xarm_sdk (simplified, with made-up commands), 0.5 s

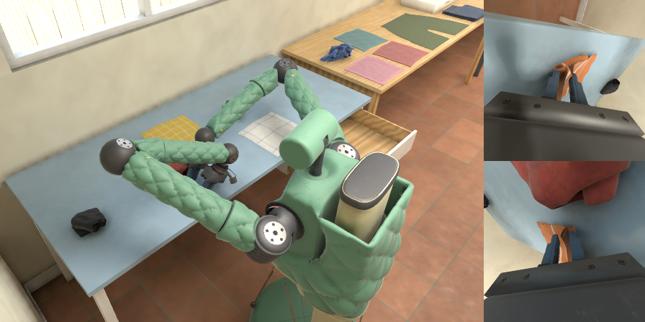R 607 84 828, -6 62 -78, -10 -79 -61, 20. L 516 96 828, 21 58 -79, 11 79 61, 20. Base. Camera -353 895 2031, 48 -58 -66, -78 -63 -1
right.set_servo_cartesian([607.3, 83.7, 828.3, -142.1, 6.5, -2.4])
right.set_gripper_position(156)
left.set_servo_cartesian([515.5, 96.4, 827.8, 142.3, 6.0, 167.5])
left.set_gripper_position(155)
base.move(0.0, 0.0, 0.0)

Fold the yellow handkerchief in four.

right.set_servo_cartesian([613.5, 48.4, 870.5, -144.8, 4.8, -2.4])
right.set_gripper_position(187)
left.set_servo_cartesian([508.6, 64.6, 869.2, 144.9, 4.7, 167.4])
left.set_gripper_position(186)
base.move(0.0, 0.1, 0.0)
